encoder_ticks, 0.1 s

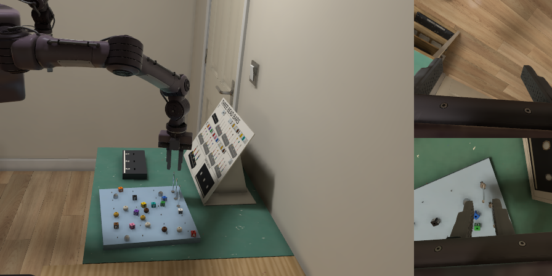R joints 98 47 -125 79 -62 10 -107, 534 -346 119, 1 0 -100, 77 -64 1, 25. L joints 3 121 0 127 -72 26 131, 350 373 320, 0 0 -100, 0 100 0, 110. Torso joints 809. Base. Camera -267 -1477 764, 59 72 -36, 79 -61 8
3164,2587,629,2949,1340,2164,825,25,2084,3429,2045,3496,1228,2349,3534,110,809,0,0,2048

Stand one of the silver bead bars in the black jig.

3130,2573,627,2925,1367,2159,822,25,2083,3429,2046,3496,1228,2349,3534,110,809,0,0,2048
